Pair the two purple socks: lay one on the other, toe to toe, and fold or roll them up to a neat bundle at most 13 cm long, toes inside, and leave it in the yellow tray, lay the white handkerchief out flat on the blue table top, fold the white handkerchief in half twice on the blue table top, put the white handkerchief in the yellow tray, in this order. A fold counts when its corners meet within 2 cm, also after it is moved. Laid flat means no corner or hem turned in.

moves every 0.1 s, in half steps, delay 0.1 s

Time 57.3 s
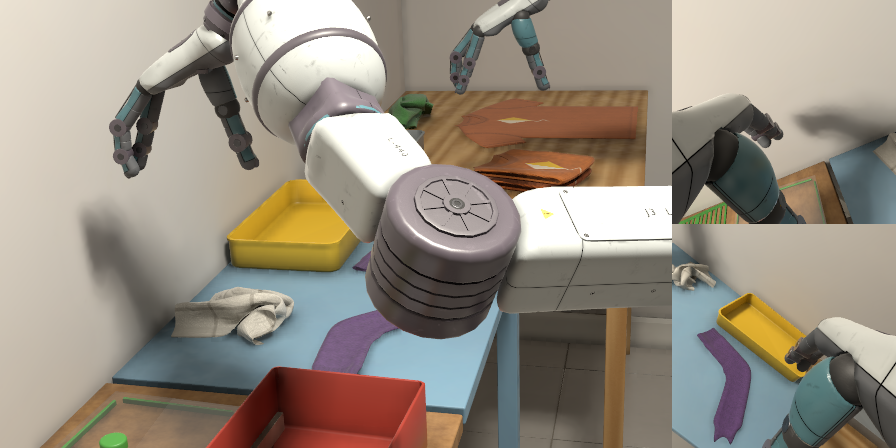C520 R567604691499600500401499514119t521486652i530630654m506630655e705542674 L451592548500600501599500487119t522514652i530370654m506370654e520590451

hold
B500498500
B500493500
B500486500
B500480500
B500474500
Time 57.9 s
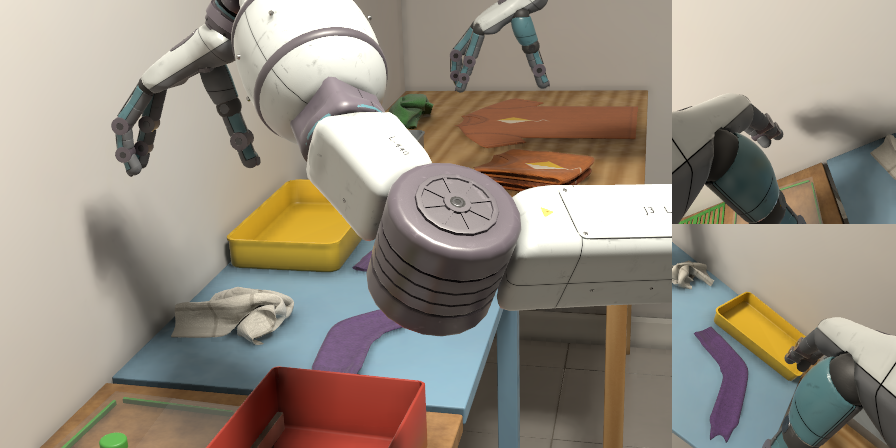C520 R567603696499600501401499514119t521486652i530630654m506630655e706541679 L452592552500600501599500487119t522514652i530370654m506370654e520590456

B500470500
B500467500
B500466500
B500467500
B500469500
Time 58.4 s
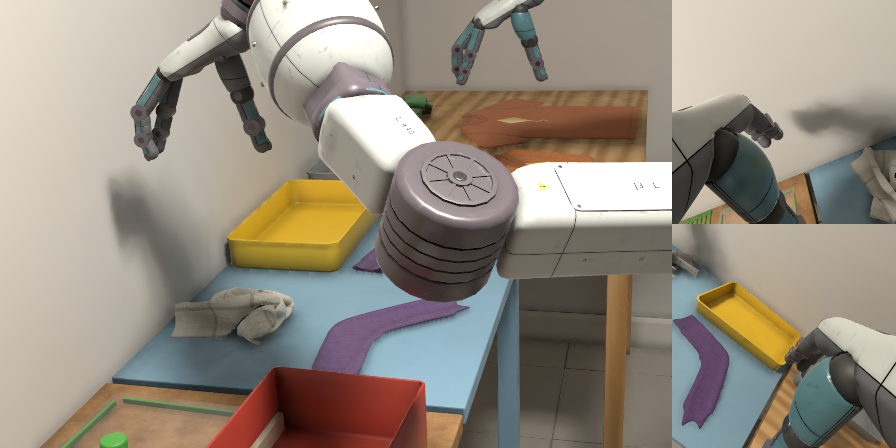C520 R570604714499600500401499514119t521486652i530630654m506630655e708542697 L454592571500600501599500487119t522514652i530370654m506370654e523590474

B500471500
B500475500
B500481500
B500488500
hold
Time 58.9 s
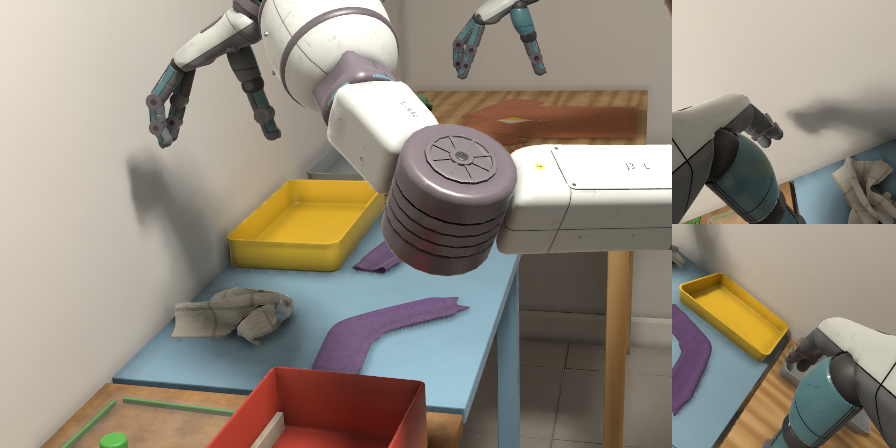C520 R571604727499600500401499514119t521486652i530630654m506630655e710542709 L456592583500600500599500487119t522514652i530370654m506370654e524590486

hold
hold
hold
hold
hold
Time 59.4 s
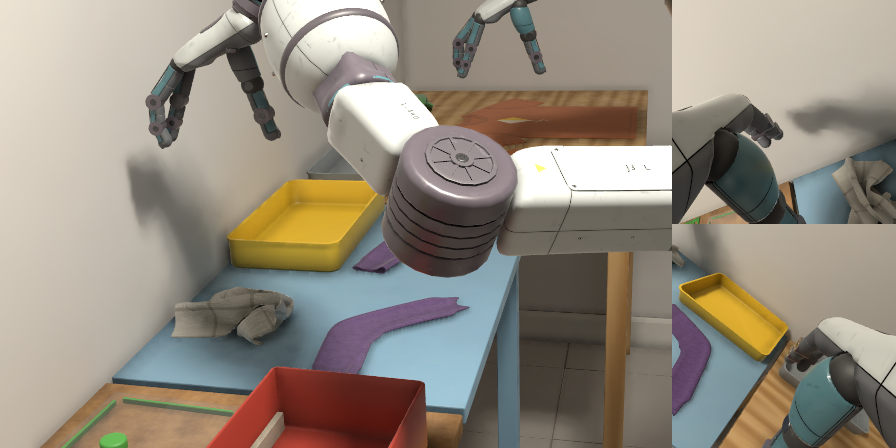C520 R571604726499600500401499514119t521486652i530630654m506630655e710542709 L456592582500600501599500487119t522514652i530370654m506370654e524590486

hold
hold
hold
R500494500e502506508 L500494500e498506507
R500484500e507512517 L502482501e496510516
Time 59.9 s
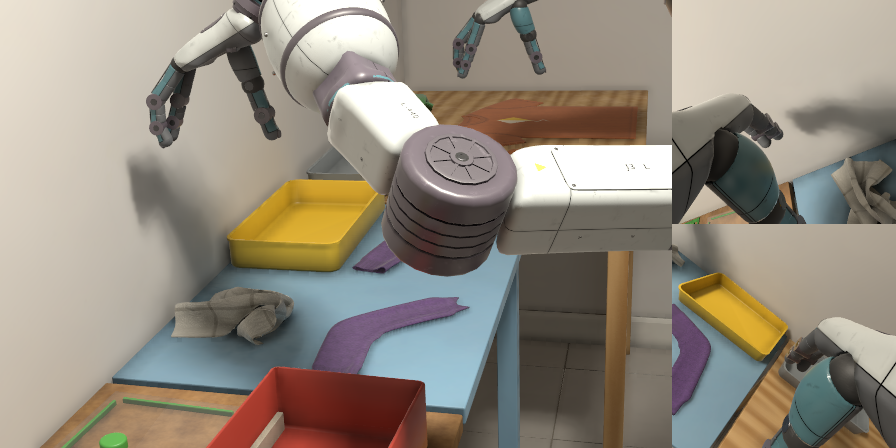C520 R571603726499600500401499514119t521486652i530630654m506630655e710542709 L456591582500600501599500487119t522514652i530370654m506370654e524591486

R501472502e508508521 L502468501e497504520
R502460501e506498521 L502458501e498496523
R502450499e506490519 L500450500e499486525
R499450498e503486516 L500450500e500480523
R499460498e501484512 L500460500e503480516
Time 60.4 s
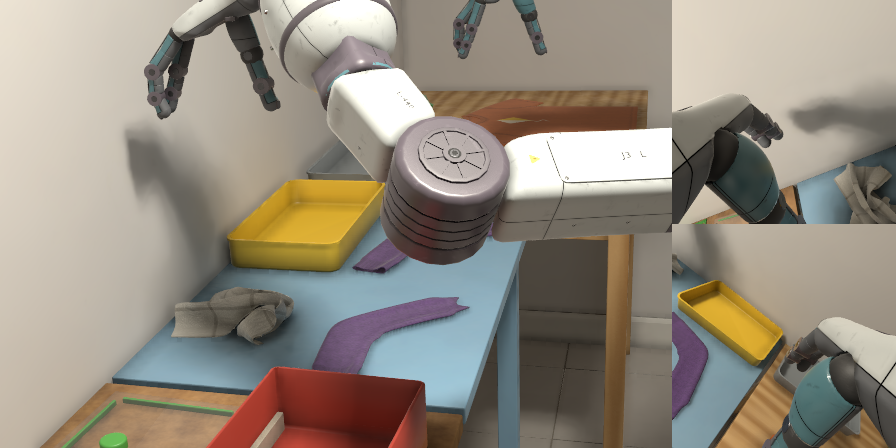C520 R572592726499600500401499514119t521486652i530630654m506630655e711541715 L457579583500600501599500487119t522514652i530370654m506370654e524588493

R498466499501500502500e503482510 L500466500e503480512
R500464500e503480510 L500466500e503480512
R501462502500500500500e501476510 L500462500501500502500e503476512
R500460500e499474511 L500460500e503474512
R500460500e499474511 L500460500e504472513
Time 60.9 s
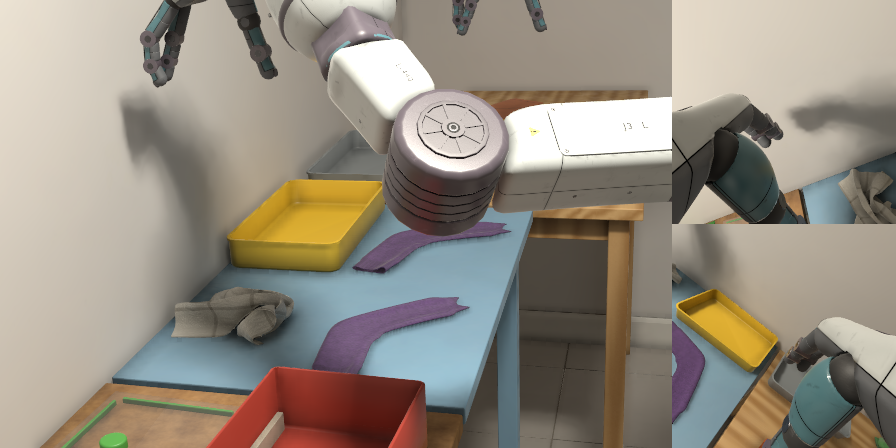C520 R572580726498600500401498514119t521486652i530630654m506630655e712535717 L456567582499600501599501487119t522514652i530370654m506370654e525582496

R500456500e499472511 L500456500e503468516
R500454500e499472511 L500454500e503468516
R500458500e498472509 L500456500e504468513
R500460500e498472509 L501462502e504470513
R499460498e498472509 L500460500e504472515
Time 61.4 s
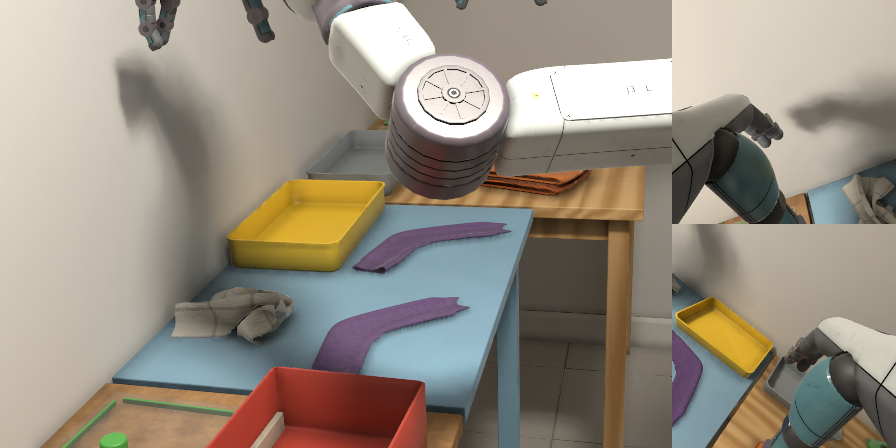C520 R572568726498600500401498514119t521486652i530630654m506630655e711528720 L457555583499600501599501487119t522514652i530370654m506370654e526574500

R498460501e499472511 L500462500e505474517
R498466501e497472511 L498468501e507476517
R498474501e499474511 L498478501e507482517
R498488501 L498492501499500498500e504500520
R498498501499500498500 L498502501e501510516
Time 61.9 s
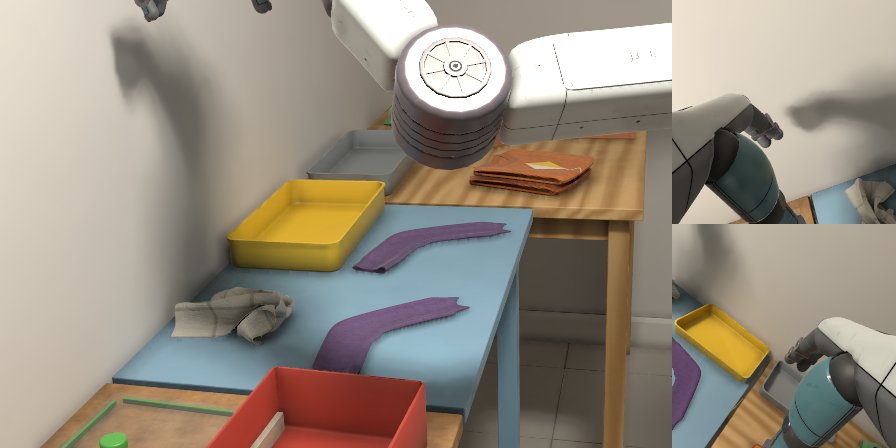C520 R572562726499600500401499514119t521486652i530630654m506630655e711521723 L456550583500600501599500487119t522514652i530370654m506370654e527569504

hold
hold
hold
hold
R497510484500492500500t500502501i500498501m500497500 L507512496500508500500t500498501i500502501m500503500e502502479
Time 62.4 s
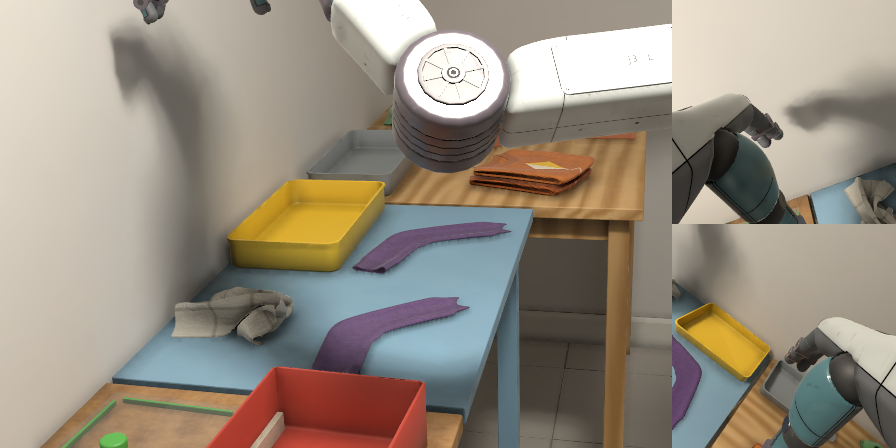C520 R571562726499600500401499514119t521486652i530630654m506630655e710521723 L456550582500600501599500487119t522514652i530370654m506370654e527570505

R488526466500482500500t500506501i500494501m500494500 L510532493500516500500t500494501i500506501m500506500e506508455
R480538445500474500500t500509501i500491501m500491500 L515550487500522500500t500491501i500509501m500509500e510530447
R477544434500468500500t500510501i500490500m500490500 L520560484500528500500t500490501i500510500m500510500e513548451
R477550428500464500500t500510500i500490500m500489500 L522568481500532500500t500490500i500510500m500511500
R477554428500462500500t500511500i500490500m500489500 L524570483501534498500t499490500i500510500m500511500
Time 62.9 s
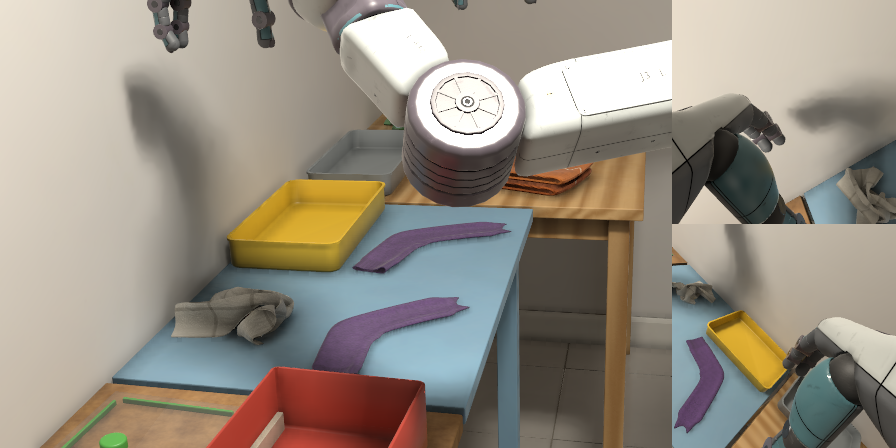C520 R566572712499600500401499489098t522499653i530616655m506618654e705529728 L461563579499600500594501465098t522501654i530384655m506383654e530580492

R476554426498462501500t500511500i500490500m500489500 L527570484501534498500t499489500i500510500m500511500
R475552426498464501500t500511500i500490500m500489500 L524570483499532498500t500489500i500510500m500511500
R476552426500464500500t500511500i500490500m500489500 L524570483499532498500t500489500i500510500m500511500
R477552428500464500500t500510500i500489500m500489500 L526572482501534498500t500490500i500511500m500511500
R475554426498462501500t500510500i500489500m500489500 L526572482501534498500t500491500i500511500m500511500
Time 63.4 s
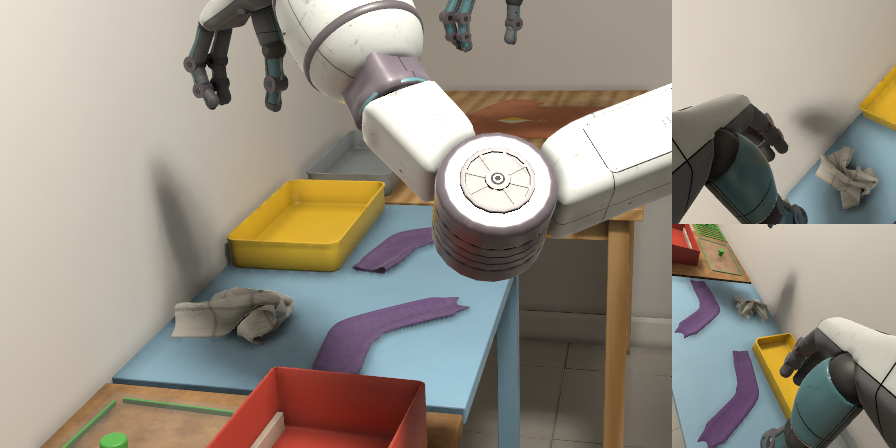C520 R560587692499600501411499455064t522516653i530600655m506600655e691541736 L468583575500600500578500438064t521485653i530400655m506400654e536595481

R475554426498462499500t500509500i500489500m500489500 L524570483500534500500t500491500i500511500m500511500
R475552428499464498500t500509500i500495500m500495500 L522570483500534500500t500491500i500511500m500511500
R477552428500464500500t500507500i500495500m500495500 L525572485499534498500t500491500i500506500m500505500
R476552426498464501500t500503500i500497500m500497500 L526572482499532498500t500492500i500505500m500505500
R476552426498464501500t500499500i500498500m500499500 L526570482501532498500t501494499i500507499m500503499e530548483
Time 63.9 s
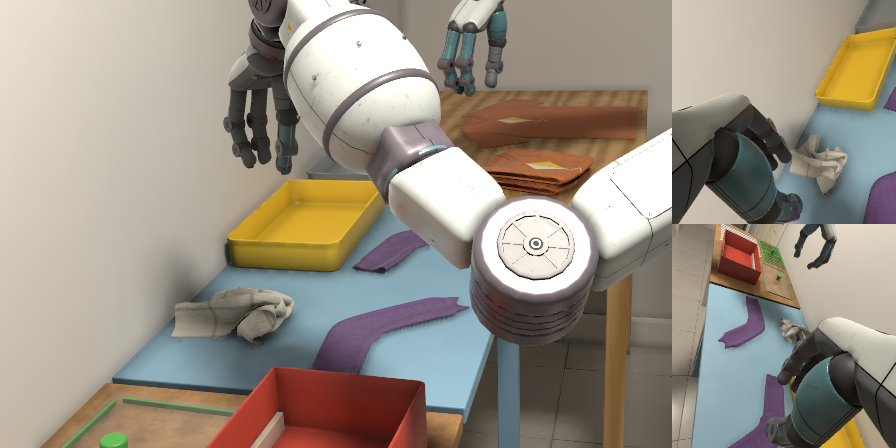C520 R553602671499600500432499427041t522527653i530589655m506589655e669560742 L475602570499600499554500416038t521471653i530414655m506413655e544608472

R476554426500462500500t500505499i500495499m500498499 L524570483501532498500t500501500i500502500m500501500
R475554428500462500500t500501500i500499500m500499500 L523570485499534498500t500499500m500501500
R475552426500464500500t500503500i500498500m500499500e406584485 L525572485499534498500t500492499i500504499m500502500
R476552426500464500500t500499500i500502500e407578479 L527572484499532498500t500499500i500499500m500501500
R476552426500462500500i500501500e407576473 L526570482500532500500t500501500
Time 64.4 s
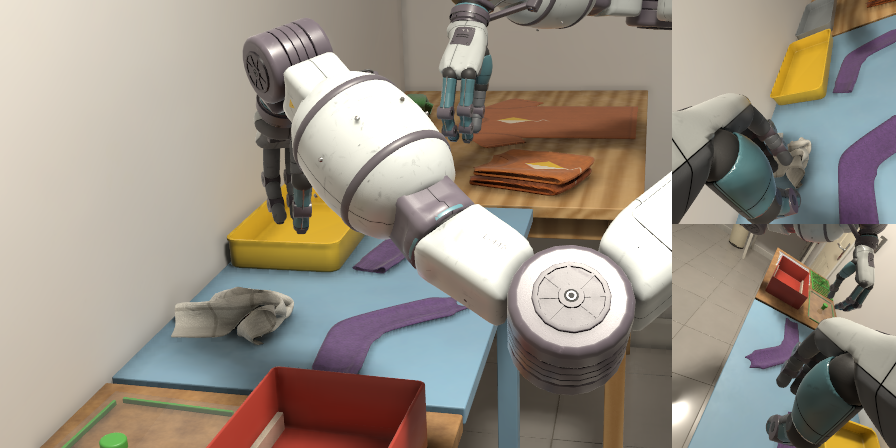C520 R546617651499600500461499408037t522529653i530586655m506587654e644584739 L482622566500600499526499403027t522465653i530419654m506416654e552618468

R476552426500464500500 L524570483500534500500t500503500
R475552426500464500500 L524568483499534498500t500501500
R475554426500464500500 L525572485499532498500
R476552426500464500500 L525568485499532498500
R477552428500462500500 L523564485499530498500
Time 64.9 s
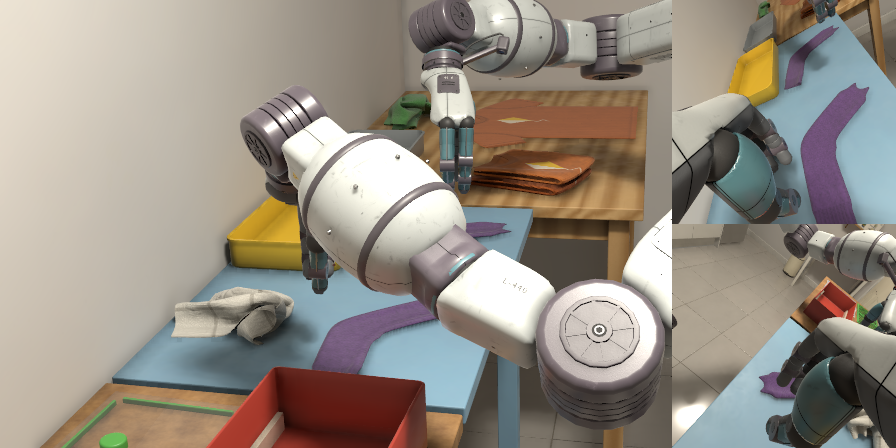C520 R540631631500600499495499400039t521528653i530587655m506587654e619603727 L489641562499600499494499400032t521468653i530416655m506416654e558625465

R477552428500462500500 L519552486499524498500
R476552426500464500500e422542439 L514538490500518500500
R477552428501464502500 L507520496500510500500
R478548431501466502500
R483542442500472500500 L500500500
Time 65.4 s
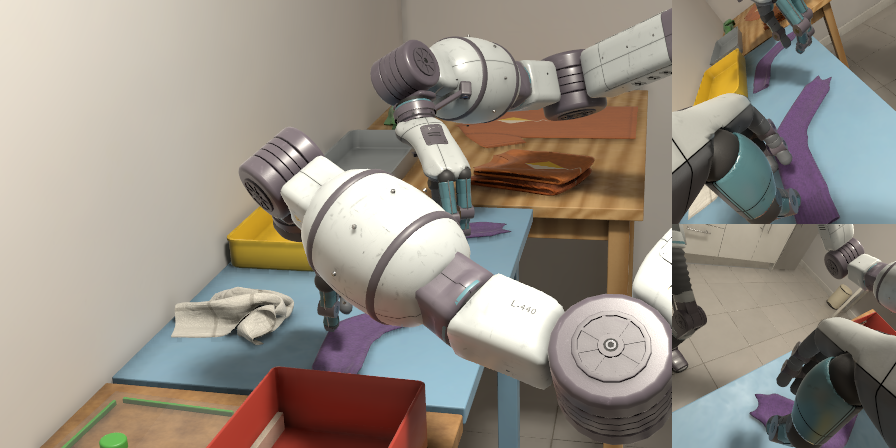C520 R533646611500600500530500405039t521528653i530587655m506587654e599615711 L492650559500600499480499402032t521468653i530416655m506416654e560628464

R486528458500480500500
R492514479500490500500
R498504494
hold
hold
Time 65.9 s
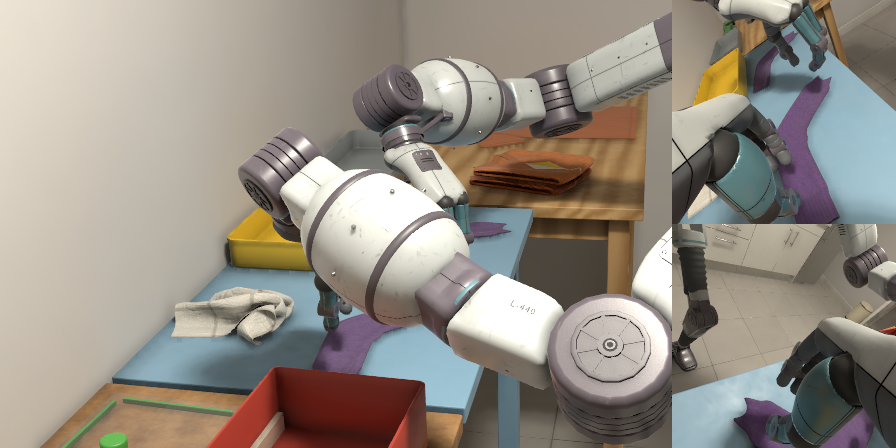C520 R531650605501600500539499408039t521528653i530587655m506587654e593618705 L492650559500600499480499402032t521468653i530416655m506416654e560628464

R500502500t500498500i500502500m500502500 L500502500t500502500i500498500m500498500
R498516501 L499518498
R496532501 L498536499
R494544502 L495550497m500499500
R492548502 L495554497
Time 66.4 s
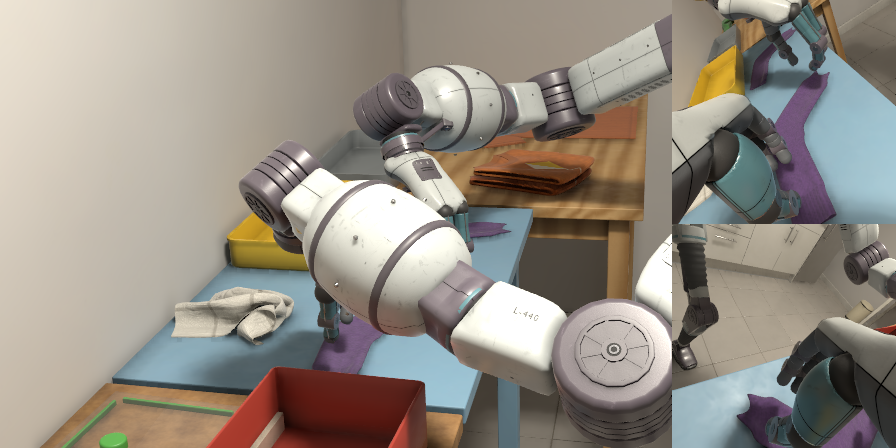C520 R531656606500600500539499408042t521527653i530589655m506589654e594620704 L491656559500600499480499402036t521470653i530414655m506414654e562630464

R495546504 L497550497
R497536503 L498542499
R498524501 L498528501
R500512500 L500516500
R500508500 L500508500
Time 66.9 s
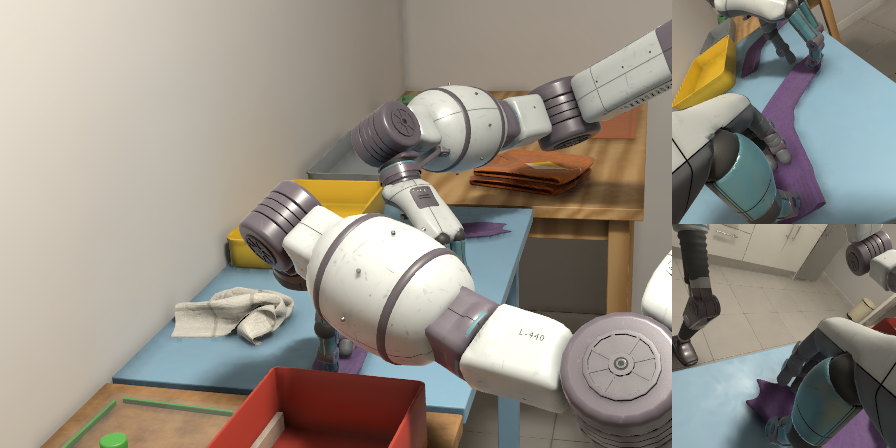C520 R530664606501600500539499408042t521527653i530589655m506589654e596624703 L490666559500600499480499402036t521470653i530414655m506414654e564633465

R500508500 L500508500
R500508500 L500508500
R500508500 L500510500
hold
hold
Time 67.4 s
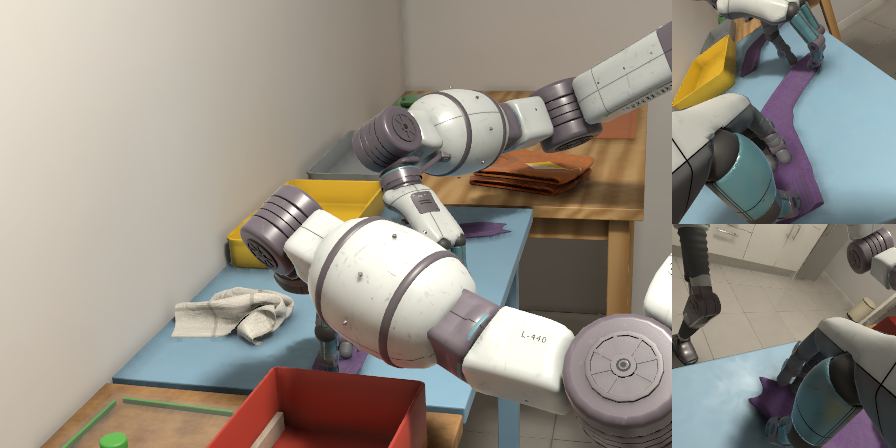C520 R530666606500600500539499408042t521527653i530589655m506589654e596624703 L490667559500600499481499402036t521470653i530415654m506414654e565634465

L499510498
Lm500499501
Li500499500
R498504501 Lt500500501
R498508499 Lm499499501
R499510498498500501500
R500508500 Li501499501
